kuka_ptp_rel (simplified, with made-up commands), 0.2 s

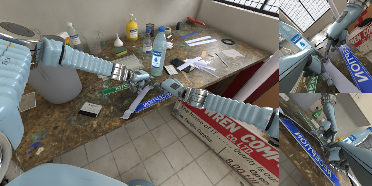R joints 60 42 -79 91 19 -24 45, 580 25 916, 25 -2 -97, 61 78 14, 0, tips 35 119 86, 31 167 127, 6 62 69, -9 58 63, -21 58 57. L joints 76 62 -102 98 32 -20 70, 572 140 928, -4 2 -100, -87 49 5, 48, tips 17 -39 127, 17 -139 127, 7 -69 80, -9 -63 70, -20 -60 61. Torso joints 480. Head 17 49. Camera 100 23 1436, 63 20 -75, 30 -96 0

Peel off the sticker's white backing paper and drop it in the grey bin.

R: PTP_REL {A1 -0.03, A2 0.03, A3 0.03, A4 0.08, A5 -0.04, A6 -0.04, A7 0.01}
L: PTP_REL {A1 -1.06, A2 0.75, A3 1.43, A4 0.75, A5 -1.72, A6 -0.25, A7 0.31}
L: GRIP(47.3)
L: SET_index({index_x -0.3, index_y 1.2, index_z 0.3})
